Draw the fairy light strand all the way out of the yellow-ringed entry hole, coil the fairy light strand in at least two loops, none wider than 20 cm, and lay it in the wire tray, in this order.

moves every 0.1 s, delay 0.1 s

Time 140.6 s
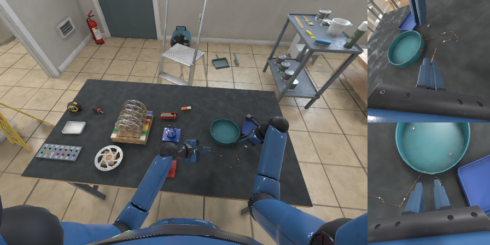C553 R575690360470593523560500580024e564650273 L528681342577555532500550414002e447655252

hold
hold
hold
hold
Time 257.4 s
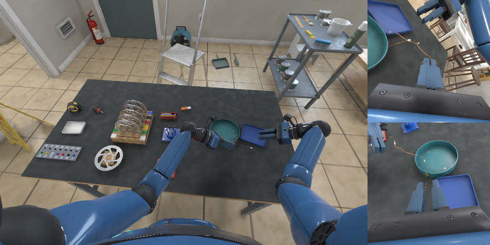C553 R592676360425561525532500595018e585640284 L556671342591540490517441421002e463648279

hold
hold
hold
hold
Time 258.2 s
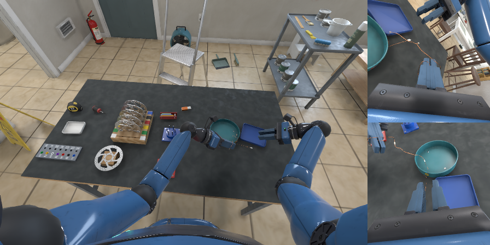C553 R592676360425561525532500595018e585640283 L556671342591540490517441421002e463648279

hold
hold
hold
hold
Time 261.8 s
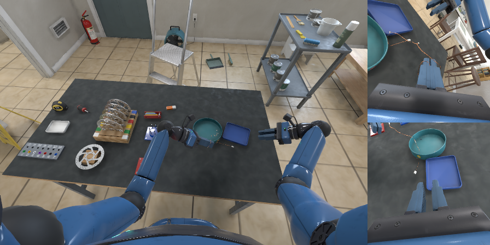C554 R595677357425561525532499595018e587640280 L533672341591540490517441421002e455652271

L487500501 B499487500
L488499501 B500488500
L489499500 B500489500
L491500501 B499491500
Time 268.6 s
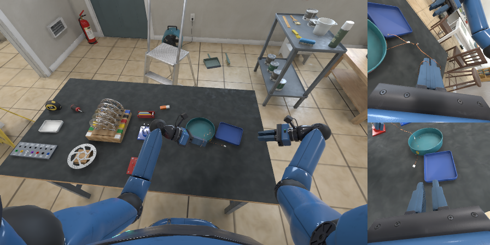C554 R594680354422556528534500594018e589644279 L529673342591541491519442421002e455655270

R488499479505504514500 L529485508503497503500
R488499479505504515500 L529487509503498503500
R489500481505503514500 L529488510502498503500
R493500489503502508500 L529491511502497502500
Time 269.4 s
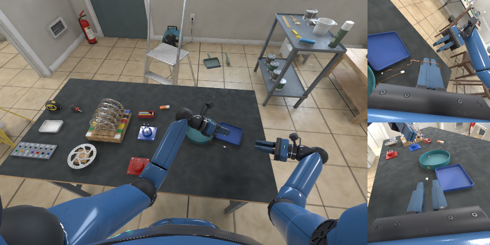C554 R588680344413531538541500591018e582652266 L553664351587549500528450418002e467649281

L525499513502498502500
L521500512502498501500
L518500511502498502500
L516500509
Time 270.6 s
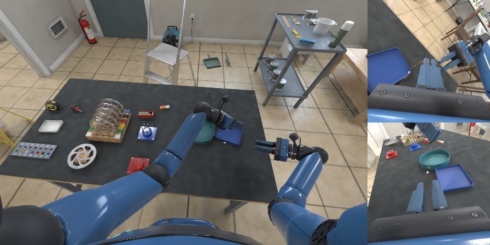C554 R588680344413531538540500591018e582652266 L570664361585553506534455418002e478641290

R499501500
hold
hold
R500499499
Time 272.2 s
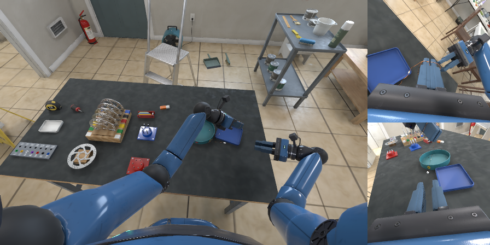C554 R588680344413531538540500591018e582652266 L570664361585553506534455418002e478641290

hold
hold
hold
hold
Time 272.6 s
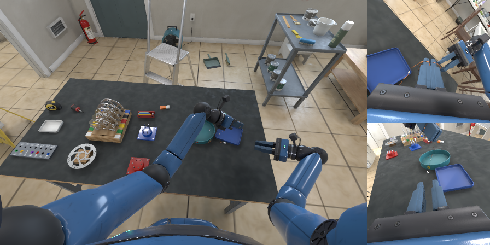C554 R588680344413531538540500591018e582652266 L570664361585553506534455418002e478641290

hold
hold
hold
hold
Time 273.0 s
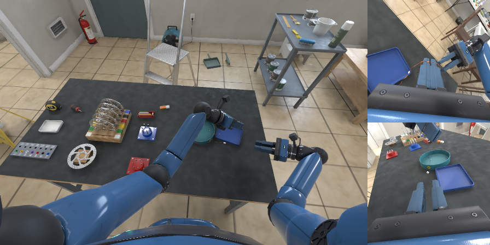C554 R588680344413531538540500591018e582652266 L570664361585553506534455418002e478641290

hold
hold
hold
hold
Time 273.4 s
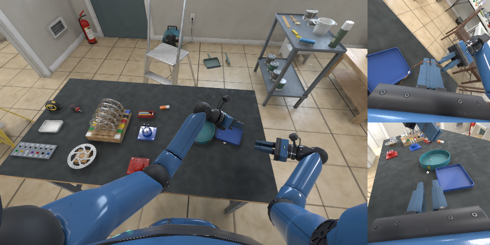C554 R588680344413531538540500591018e582652266 L570664361585553506534455418002e478641290

hold
hold
hold
L499501500507504500500
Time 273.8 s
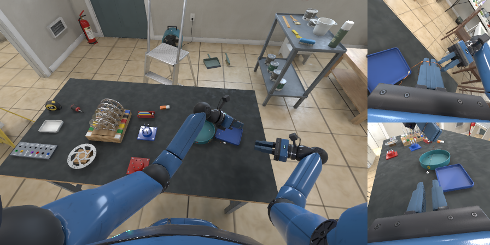C554 R588680344413531538540500591018e582652266 L570664361585553506534455418002e478641290

L498502501514508501500
L498502501516510501500
L498502501517510501500
L498502502517510501500
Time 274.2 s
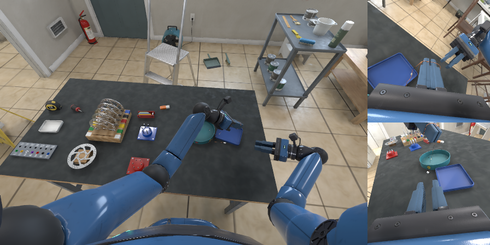C554 R588680344413531538540500591018e582652266 L569665361585553506526470408002e477641290

L498502502516510501500
L499502501516510501500
L499502500516510502500
L499502499516510502500
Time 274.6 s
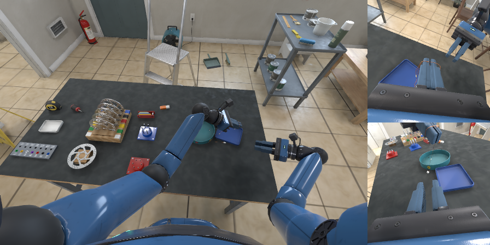C554 R588680344413531538540500591018e582652266 L569666362585553507509497400002e477641290

L499502498516510501500
L498502498516510501500
L498502498516511501500
L498502498516511501500
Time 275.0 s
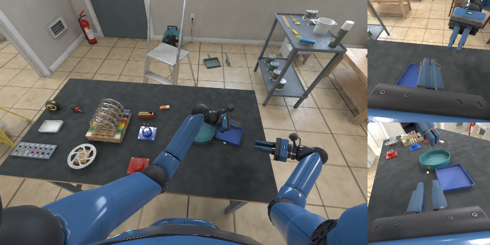C554 R588680344413531538540500591018e582652266 L568667361584553507496519402002e477642289

L498502499516510501500
L499502499516510501500
L499502498516510501500
L498503498516510501500
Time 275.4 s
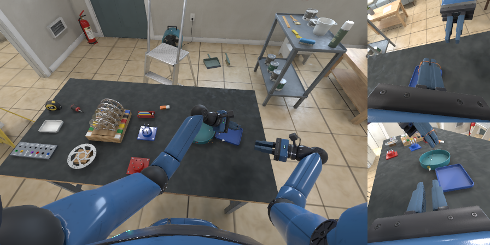C554 R588680344413531538540500591018e582652266 L567668361584553506478545413002e476642289

L498503499516510501500
L498503500516510501500
L498503500516510501500
L498503500516510501500
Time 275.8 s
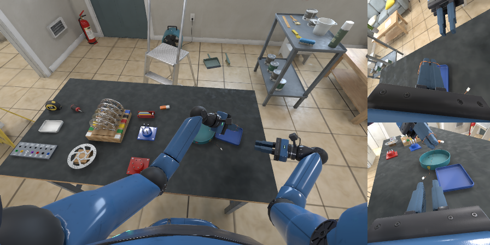C554 R588680344413531538540500591018e582652266 L567670360585553506465564431002e476643288

L498502500516510501500
L497502500516510501500
L497503500516510501500
L498503501516510501500
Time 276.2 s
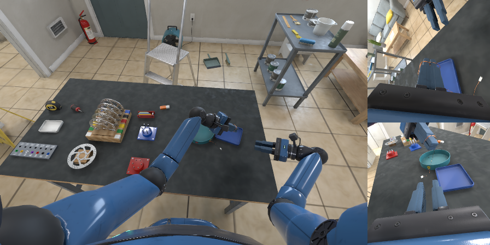C554 R588680344413531538540500591018e582652266 L565671360585553506455577455002e475643288

L498502501516510501500
L498502501516510501500
L498503501516510501500
L499502501516510502500
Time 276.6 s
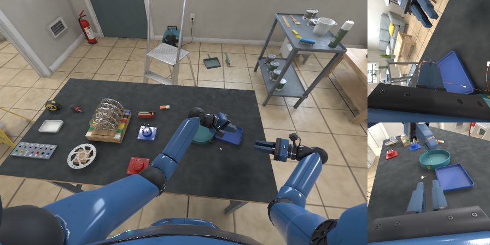C554 R588680344413531538540500591018e582652266 L565672361585553506449584483002e474643288

L499502500516510502500
L499502499516510501500
L498503498516510501500
L498502498516510501500
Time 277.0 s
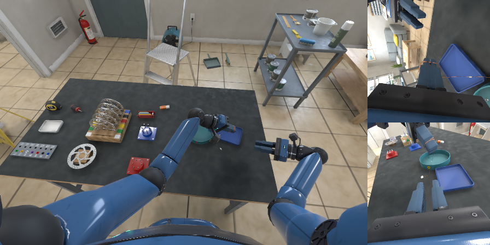C554 R588680344413531538540500591018e582652266 L564673361584553506446584509002e474643288

L498502498516510501500
L498503499516510501500
L498503499516510501500
L498503499516510501500
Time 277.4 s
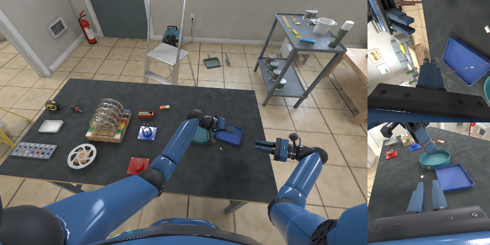C554 R588680344413531538540500591018e582652266 L563675360585553507449576541002e474644287

L498503499516510501500
L498503499516510501500
L498503499516510501500
L498502500516510501500
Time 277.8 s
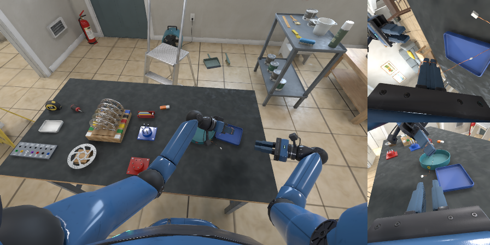C554 R588680344413531538540500591018e582652266 L562676360585553507456562565002e473645287

L498502501516510501500
L498503501516510501500
L498503501517510501500
L498502501516510502500
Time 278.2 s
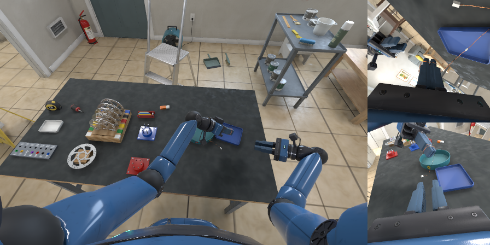C554 R588680344413531538540500591018e582652266 L562678360585553506467542584002e473645287

L498502501516510502500
L498502501516510501500
L498503501516510501500
L498502502516510501500
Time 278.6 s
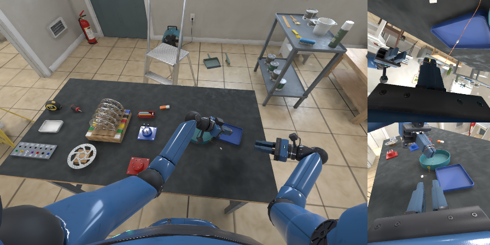C554 R588680344413531538540500591018e582652266 L561678361585553506479522595002e472645287

L498502502516510501500
L498502500516510501500
L499502499516510501500
L499502498516510501500
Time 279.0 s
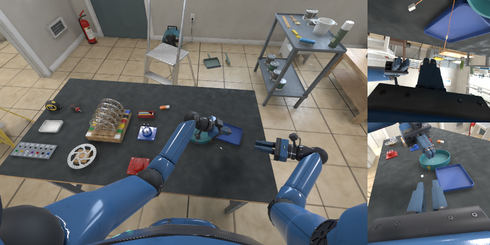C554 R588680344413531538540500591018e582652266 L560680361585553506494497600002e472644287

L499502498516510501500
L498502498516510501500
L498502498517510501500
L498502498517510501500
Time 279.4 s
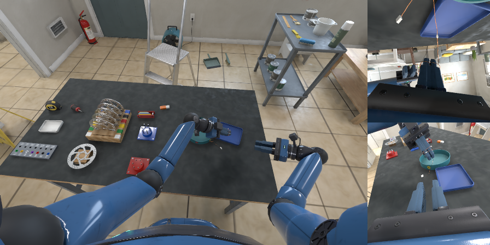C554 R588680344413531538540500591018e582652266 L559681360585553506512470595002e472645287

L499502498516510501500
L498503499516510501500
L498503499516510501500
L498503499516510501500
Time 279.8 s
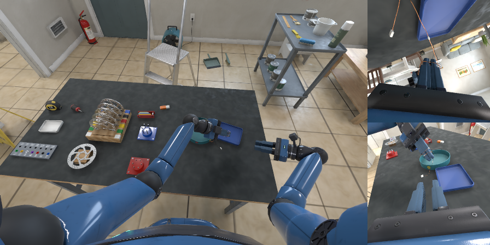C554 R588680344413531538540500591018e582652266 L559682360585553507526448581002e471646286

L498503499516510502500
L498503499516510502500
L498503500516510501500
L498503500516510501500
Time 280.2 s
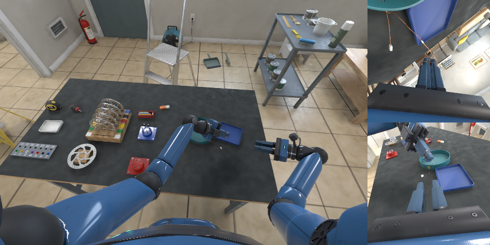C554 R588680344413531538540500591018e582652266 L558684360584553507539431561002e471646285

L498502500516510501500
L498503501516510501500
L498503501516510501500
L498502501516510501500
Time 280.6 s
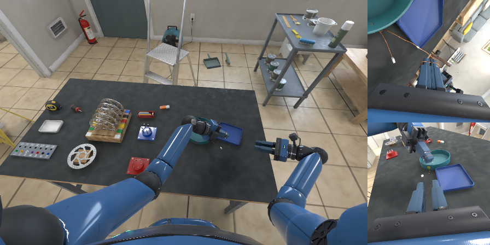C554 R588680344413531538540500591018e582652266 L557685360585553507548419535002e470646285

L498502501516510501500
L498502501516510501500
L498502501515509501500
L499501501509506501500
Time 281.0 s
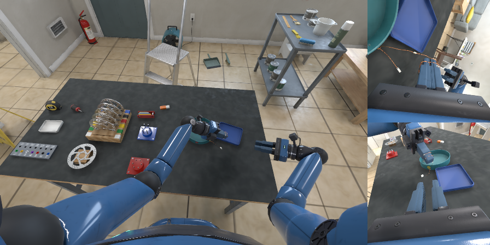C554 R588680344413531538540500591018e582652266 L556686360585553507552415507002e470646286

hold
hold
hold
hold
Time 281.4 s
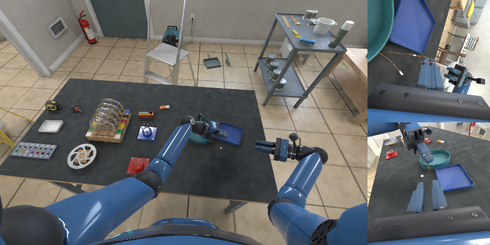C554 R588680344413531538540500591018e582652266 L556686361585553506553415501002e470646286

hold
hold
hold
hold
